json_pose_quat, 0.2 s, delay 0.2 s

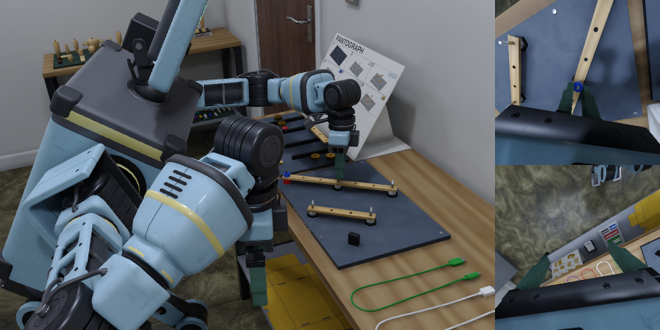R 349 -383 231, 0 -1 -100, 0 100 -1, 110. L 544 202 54, -4 -13 -99, 26 96 -13, 16. Base. Camera 386 -996 744, -6 88 -48, 100 3 -8
{"right": {"position": [0.349, -0.383, 0.231], "rotation": [0.001, 0.000, 1.000, -0.003], "gripper": 0.110}, "left": {"position": [0.544, 0.202, 0.054], "rotation": [0.009, -0.133, -0.989, 0.067], "gripper": 0.016}, "base": [0.000, 0.000, 0.000]}

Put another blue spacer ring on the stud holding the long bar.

{"right": {"position": [0.349, -0.384, 0.231]}, "left": {"position": [0.543, 0.199, 0.044], "rotation": [0.004, -0.133, -0.991, 0.025], "gripper": 0.000}}
